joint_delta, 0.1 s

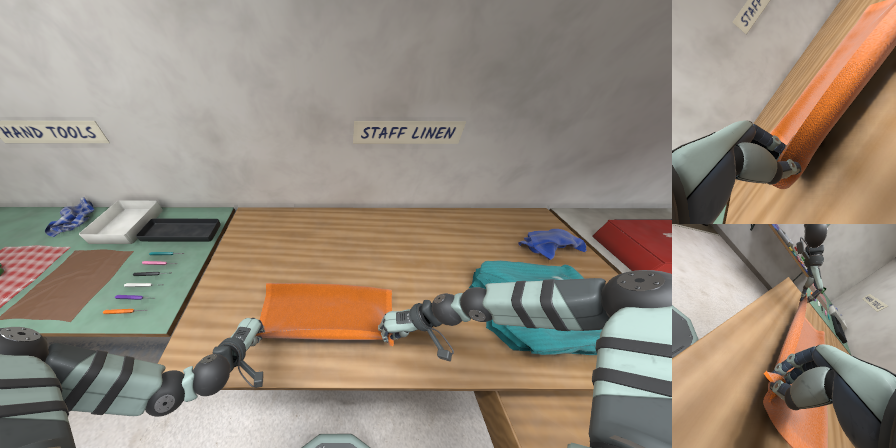R joints 104 47 32 110 6 -10 -112, 404 -157 859, 1 4 -100, 18 98 4, 0, tips 16 39 102, 22 48 105, 4 49 105, -10 44 102. L joints 86 58 28 129 -41 52 -103, 410 218 857, 25 -3 -97, -96 15 -25, 0, tips 13 -32 105, 18 -45 106, 3 -43 106, -11 -38 103. Torso joints 796. Base. Head 0 42. Camera 138 0 1536, 74 0 -67, 0 -100 0

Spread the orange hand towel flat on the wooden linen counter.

R486503492513492527493500t501519490i495485493m499493496r500500500 L469493494497452497466500t503467483i498521490m501510495r500500500 B500500500
